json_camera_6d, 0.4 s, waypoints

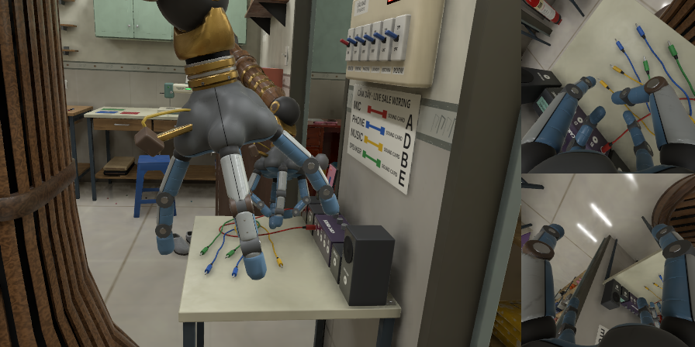R -16 64 523, 21 94 28, -10 -27 96, 195, tips 0 -110 179, 109 0 179, 0 109 179, -109 0 179. L 39 109 1000, -9 97 -23, -99 -11 -6, 23, tips 0 21 163, 46 0 190, 0 -21 163, -60 0 185. Base. Camera 1248, 4 -96 -26
{"right": {"position": [-0.016, 0.064, 0.523], "rotation": [-0.973, 0.228, -0.033, -0.096, -0.269, 0.958], "gripper": 0.195, "thumb": [0.000, -0.110, 0.179], "index": [0.109, 0.000, 0.179], "middle": [0.000, 0.109, 0.179], "ring": [-0.109, 0.000, 0.179]}, "left": {"position": [0.039, 0.109, 1.000], "rotation": [0.087, -0.227, -0.970, -0.992, -0.107, -0.064], "gripper": 0.023, "thumb": [0.000, 0.021, 0.163], "index": [0.046, 0.000, 0.190], "middle": [0.000, -0.021, 0.163], "ring": [-0.060, 0.000, 0.185]}, "base": [0.000, 0.000, 0.000]}

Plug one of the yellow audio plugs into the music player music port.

{"right": {"position": [-0.016, 0.064, 0.523], "rotation": [-0.973, 0.228, -0.033, -0.096, -0.269, 0.958], "gripper": 0.195, "thumb": [0.000, -0.110, 0.179], "index": [0.109, 0.000, 0.179], "middle": [0.000, 0.109, 0.179], "ring": [-0.109, 0.000, 0.179]}, "left": {"position": [0.037, 0.115, 1.005], "rotation": [0.057, -0.249, -0.967, -0.988, -0.151, -0.019], "gripper": 0.022, "thumb": [0.000, 0.021, 0.162], "index": [0.020, 0.000, 0.183], "middle": [0.000, -0.021, 0.163], "ring": [-0.052, 0.000, 0.182]}, "base": [0.000, 0.000, 0.000]}
